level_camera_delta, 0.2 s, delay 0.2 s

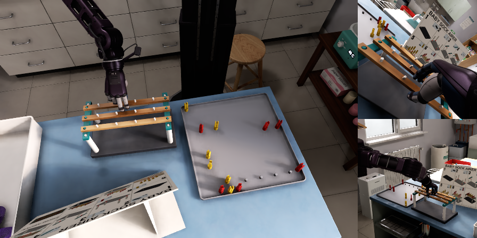R -195 659 487, 1 100 -3, 10 -3 -99, 31, tips 13 18 105, 20 61 106, 5 63 105, -8 34 55, -18 33 50. Base. Camera 809, -2 84 53, 100 3 0

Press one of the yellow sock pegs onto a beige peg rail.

R500459500500500500499t500500500i500500500m500498500r500500500l500500500 B500500500
